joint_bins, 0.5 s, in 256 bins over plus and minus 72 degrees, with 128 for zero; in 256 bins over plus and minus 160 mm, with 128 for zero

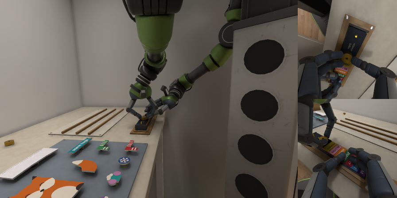R joints -15 -3 58 62 -86 -28, 337 63 33, 24 88 -42, 97 -19 16, 7, tips 0 -13 146, 12 11 147, -12 11 147. L joints -38 -22 98 -36 -83 -76, 281 133 31, -4 -6 -100, 50 86 -7, 15, tips 0 16 129, 12 -17 131, -12 -14 130. Torso joints 841. Base. Camera -231 466 218, 80 -57 -17, -58 -81 -3

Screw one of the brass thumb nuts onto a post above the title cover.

128 128 128 128 128 128 15 128 128 128 128 128 128 128 128 128 128 124 131 126 147 106 0 128 128 128 128 128 128 128 128 128 128 128 128 128
